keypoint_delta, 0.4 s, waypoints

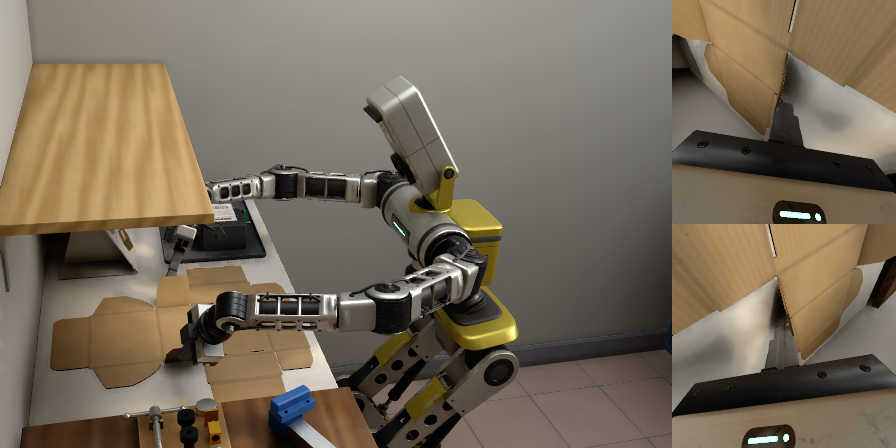R -335 922 1602, -22 76 -61, 22 -57 -79, 0. L -247 923 1298, -50 76 41, 23 57 -79, 0. Base. Camera 1779, 3 43 90, 100 -7 0

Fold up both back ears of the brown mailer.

R511491466499500501499501501 L489491535502503493500498501 B500500500
